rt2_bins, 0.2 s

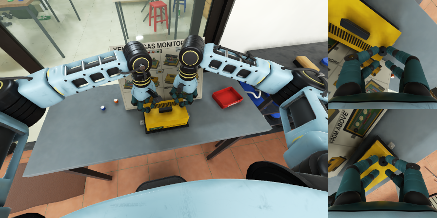R 436 -157 126, 0 0 -100, -70 -71 0, 14, tips 19 -16 130, 19 14 130, -19 14 130, -19 -15 130. L 435 -1 126, 0 0 -100, -53 85 0, 13, tips 19 15 130, 19 -14 129, -19 -14 129, -19 14 129. Base. Head -11 56. Camera 124 -15 551, 55 -11 -83, -19 -98 0

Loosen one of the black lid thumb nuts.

0 128 128 119 128 127 135 214 128 128 128 128 128 128 128 128 128 128 128 128 127 128 119 128 128 120 214 128 128 128 128 128 128 128 128 128 128 128 128 128 128 128 128 128
